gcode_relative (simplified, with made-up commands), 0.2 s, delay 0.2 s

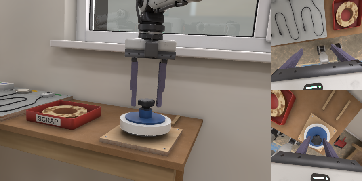R 466 -316 101, 0 0 -100, 42 -91 0, 57. L 341 185 181, 0 0 -100, 0 -100 0, 128. Base. Camera -161 -528 253, 92 36 -18, 37 -93 6

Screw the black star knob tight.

T1 G91 G1 X0.0 Y0.0 Z0.0 A0.1 B0.0 C0.3 S17.0
